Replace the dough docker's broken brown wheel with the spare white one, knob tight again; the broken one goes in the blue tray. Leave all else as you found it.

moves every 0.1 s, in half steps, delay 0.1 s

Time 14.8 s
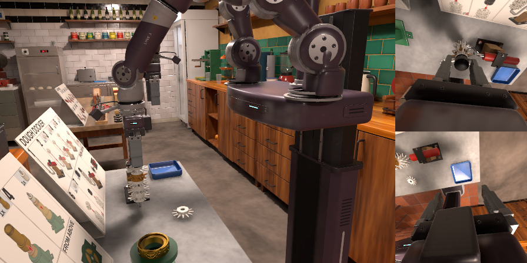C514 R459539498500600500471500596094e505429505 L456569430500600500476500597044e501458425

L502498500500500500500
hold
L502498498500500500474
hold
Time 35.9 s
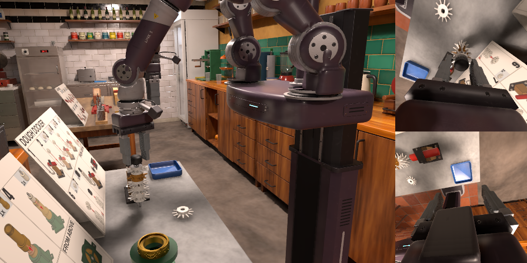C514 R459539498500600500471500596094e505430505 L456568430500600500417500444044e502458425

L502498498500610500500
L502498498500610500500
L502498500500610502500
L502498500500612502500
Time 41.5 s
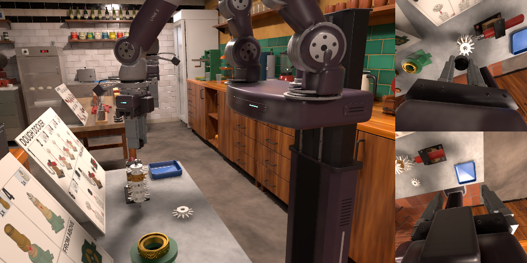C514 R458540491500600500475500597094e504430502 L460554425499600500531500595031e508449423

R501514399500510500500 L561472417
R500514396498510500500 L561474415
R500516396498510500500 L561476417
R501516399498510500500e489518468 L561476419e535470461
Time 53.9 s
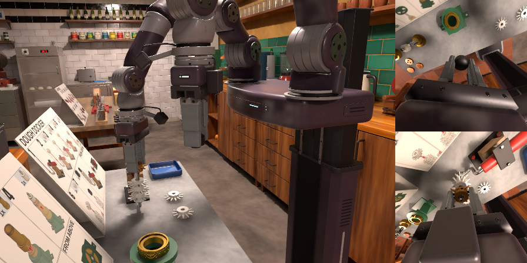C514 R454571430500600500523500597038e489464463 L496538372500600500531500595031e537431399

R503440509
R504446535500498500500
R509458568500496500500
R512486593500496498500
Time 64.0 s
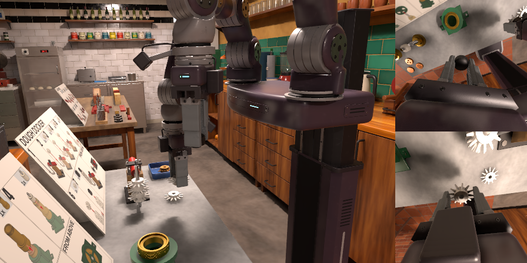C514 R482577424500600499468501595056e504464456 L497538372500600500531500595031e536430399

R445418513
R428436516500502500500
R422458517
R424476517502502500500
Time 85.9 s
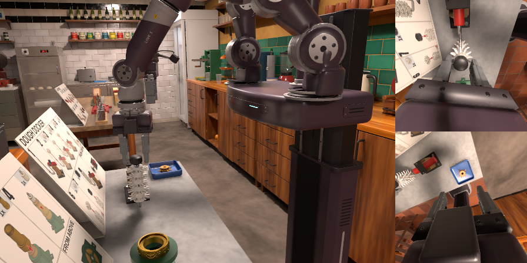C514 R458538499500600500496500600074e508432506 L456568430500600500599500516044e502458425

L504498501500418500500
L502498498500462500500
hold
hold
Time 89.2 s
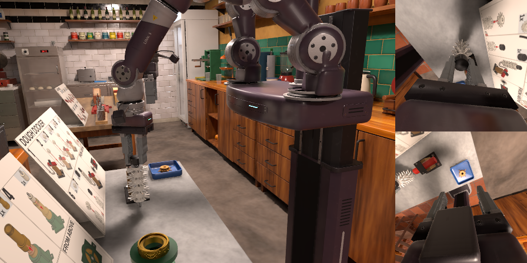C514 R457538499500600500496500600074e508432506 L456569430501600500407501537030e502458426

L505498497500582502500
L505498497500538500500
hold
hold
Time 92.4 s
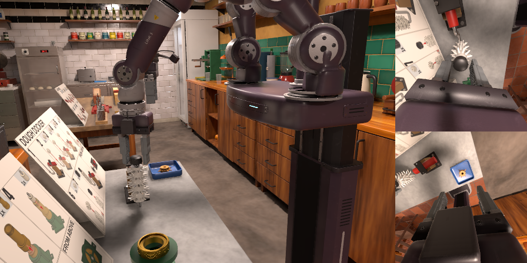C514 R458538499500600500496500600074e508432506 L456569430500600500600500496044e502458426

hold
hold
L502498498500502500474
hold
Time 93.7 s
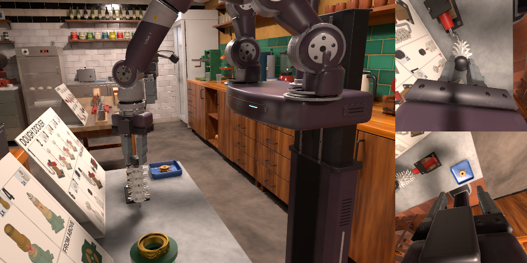C514 R457538499500600500496500600074e508432506 L456569430500600500588500452031e502458425

L506498499500610500500
L506498499500610500500
L506498499500610500500
L506498499500610500500
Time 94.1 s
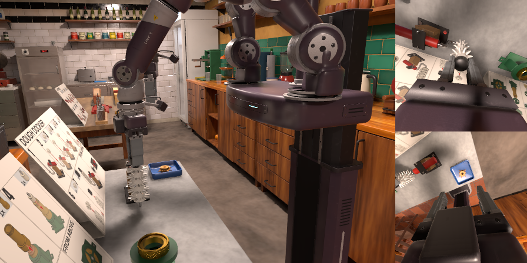C514 R457538499500600500496500600074e508432506 L456569430500600500535500406031e502458425

L506498499500610500500
L506498499500610500500
L506498499500610500500
L506498499500610500500
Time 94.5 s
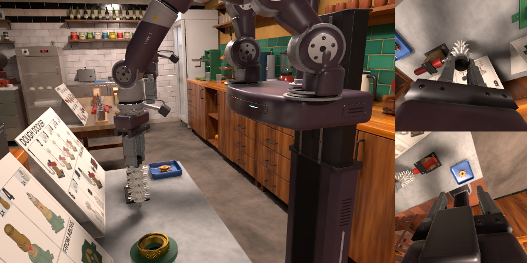C514 R457538499500600500496500600074e508432506 L456569430500600501457500410031e502458425

L506498499500610500500
L506498499500612500500
L507498497500610500500
L507498497500610500500
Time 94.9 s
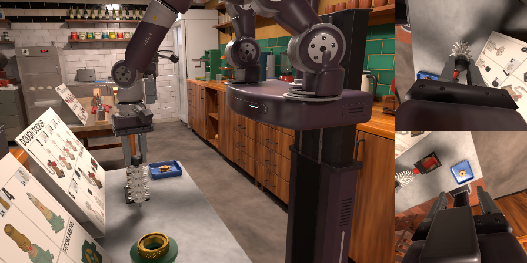C514 R457538499500600500496500600074e508432506 L456569430501600501405501469031e502459425

L507498497500610502500
L507498497500610502500
L505498497500610502500
L504498499500610502500
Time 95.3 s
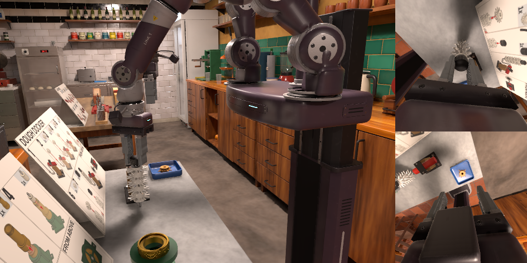C514 R457538499500600500496500600074e508432506 L456569430501600500412501547030e502459425

Re498504500 L504498499500610502500e494496501
L504498499500610500500
L504498499500582500500
L504498499500538500500
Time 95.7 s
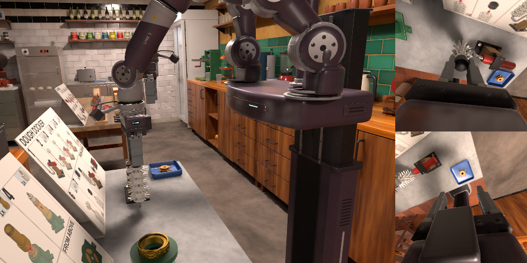C514 R457538499500600500496500600074e508432506 L456569430501600500473501596030e501458426

L504498499500510500500
hold
L504498499500500500513
hold
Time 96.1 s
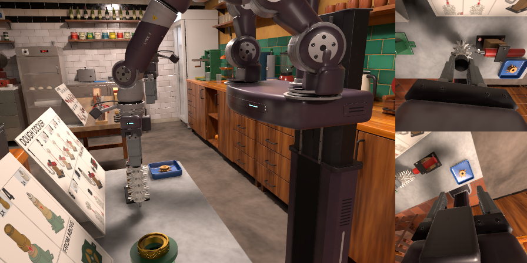C514 R457538499500600500496500600074e508432506 L456569430501600499489501599030e501458426

hold
L502498498500472500500
L502498498500428500500
L502498500500400500500
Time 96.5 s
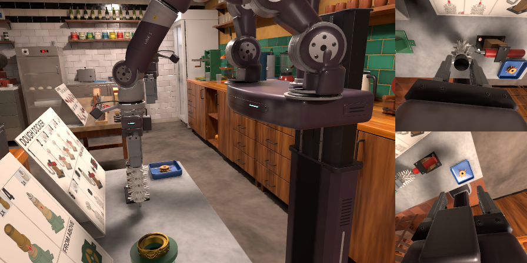C514 R458538499500600500496500600074e508433506 L456569430501600499482501598043e501458426

L502498500500394500500
L502498500500392500500
L502498498500390500500
L502498498500392500500
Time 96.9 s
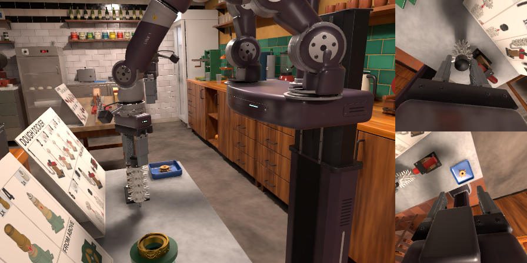C514 R458538499500600500496500600074e508433506 L456569430501600500419501558043e501458426

L502498500500392500500
L502498500500392500500
L502498500500392500500
L502500500502392500500
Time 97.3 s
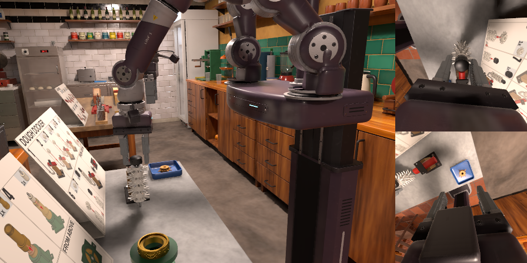C514 R458538499500600500496500600074e508433506 L456569430500600500402501482043e501458425

L502500500502390500500
L502498498500390500500
L502498498500392500500
L502498500500392500500
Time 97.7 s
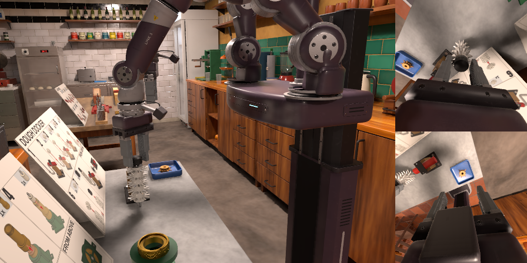C514 R458538499500600500496500600074e508433506 L456569430500600500445500416043e501458425

L502498500502392500500
L502498498502392500500
L502498498500392498500
L502498498500392498500
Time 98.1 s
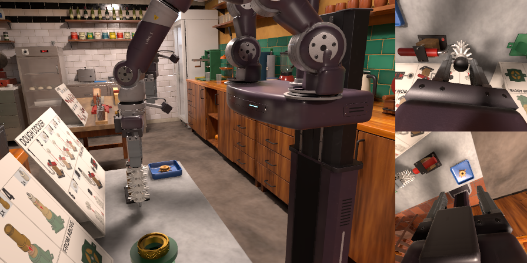C514 R458538499500600500496500600074e508433506 L456569430499600500522501402043e502458425

L502498500500392500500
L502498500500392500500
L502498500500392500500
L502498498500390502500
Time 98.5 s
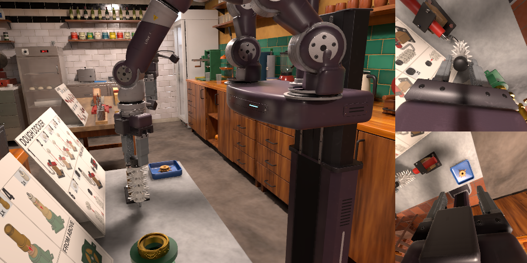C514 R458538499500600500496500600074e508433506 L456569430500600500590500457043e501458426

L504498499500392502500
L504498499502420500500
L502498500502462500500
hold
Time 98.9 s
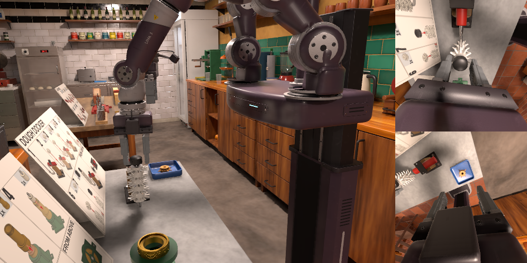C514 R458538499500600500496500600074e508433506 L456569430500600500598500518043e502458426

hold
L502500498500502500474
hold
hold
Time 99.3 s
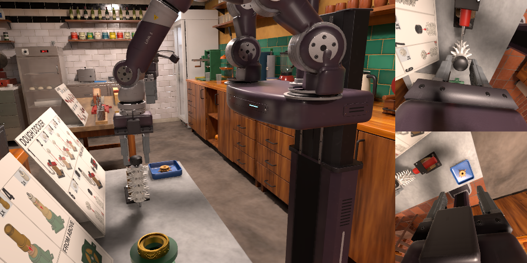C514 R458538499500600500496500600074e508433506 L456569430500600500597500522034e502458426

hold
hold
L504498499500528500500
L504498499500572500500
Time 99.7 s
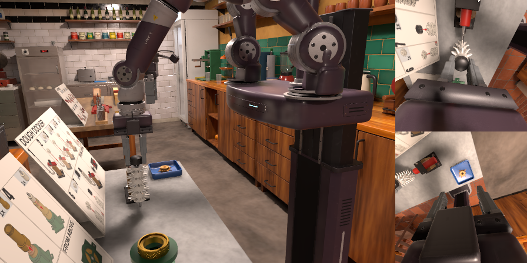C514 R457538499500600500496500600074e508432506 L456569430499600500598501520031e502458426

L504498499498600500500
L504498501498608500500
L506498501500610500500
L506498499500610500500
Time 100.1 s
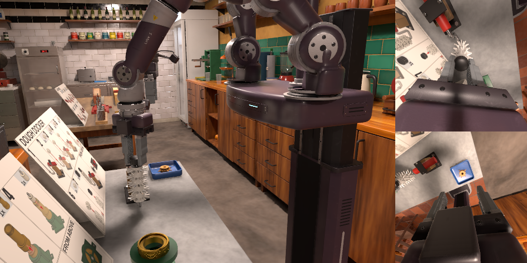C514 R457538499500600500496500600074e508432506 L456569430499600500587500451031e502458426

L506498499500610500500
L506498499500608500500
L506498499500610500500
L506498499500610500500
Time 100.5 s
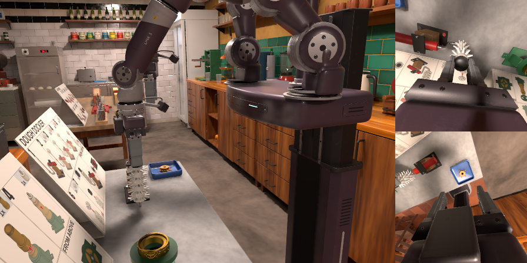C514 R457538499500600500496500600074e508432506 L456569430500600501525501403031e502458425

L506498499500610502500
L506498499500610502500
L506498499500610500500
L506498499498610500500
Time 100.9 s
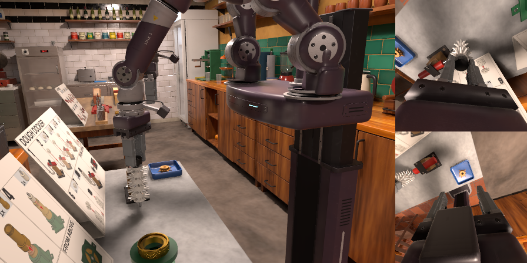C514 R457538499500600500496500600074e508432506 L456569430500600501448501415031e502458425

L506498499498610500500
L507498497498610500500
L507498497498610500500
L507498497498610502500
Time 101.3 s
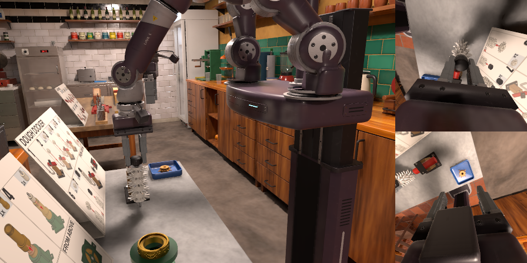C514 R457538499500600500496500600074e508432506 L456569430501600501402501478031e501459425

L507498497500610502500
L507498497500610500500
L505498497500610500500
L505498497500610502500
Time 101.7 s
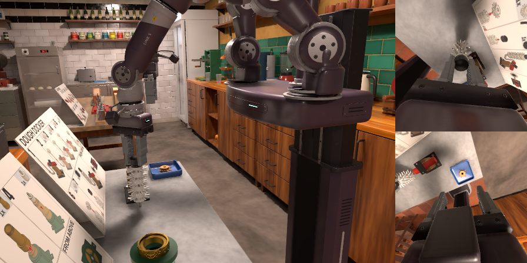C514 R457538499500600500496500600074e508432506 L456569430501600500417501555031e501459425

L505498497500610502500
L504498499500610500500
L504498499500584500500
L504498499500540500500
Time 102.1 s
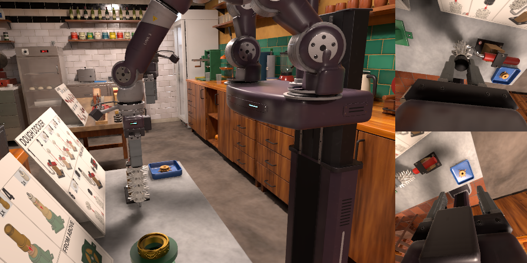C514 R457538499500600500496500600074e508432506 L456569430501600499480501598031e501459426

hold
hold
L504498499500500500513
hold
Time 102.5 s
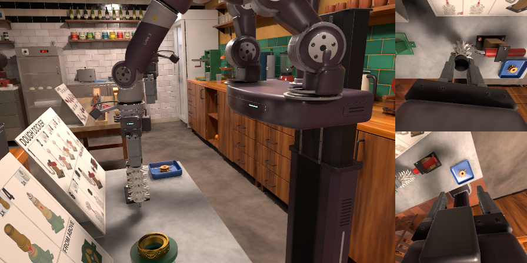C514 R457538499500600500496500600074e508432506 L456569430501600499490501599031e502459426

hold
hold
L502500498500488500500
L502500498500450500500
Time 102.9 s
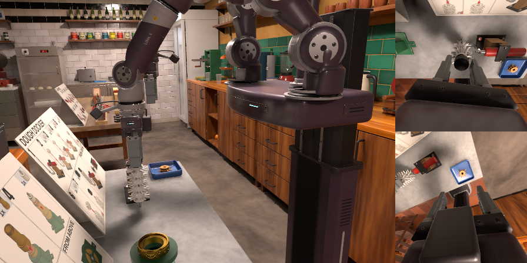C514 R458538499500600500496500600074e508433506 L456569430501600499489501599044e502459426

L502498500500410500500
L502498500500392500500
L502498500500390500500
L502498498500388500500
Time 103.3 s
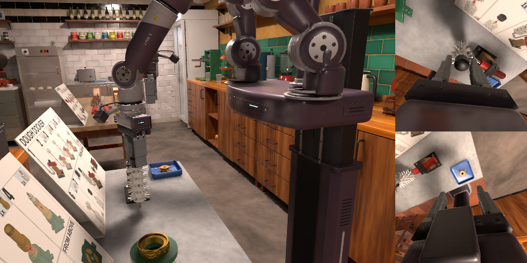C514 R458538499500600500496500600074e508433506 L456569430501600500432501573044e501459426

L502498498500388500500
L502498500500390500500
L502498500500390500500
L502498500500390500500
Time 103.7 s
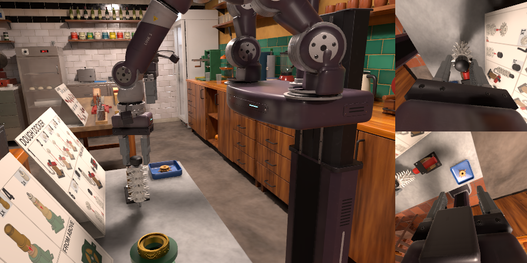C514 R458538499500600500496500600074e508433506 L456569430501600500400501499044e502459425

L502498498500388500500
L502498498500390500500
L502498500500390500500
L502498500502390500500
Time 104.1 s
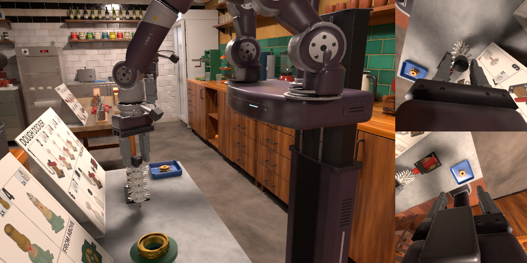C514 R458538499500600500496500600074e508433506 L456569430500600500432500427044e502459425

L502498500502388500500
L502498498500388500500
L502498498500390500500
L502498500502390500500
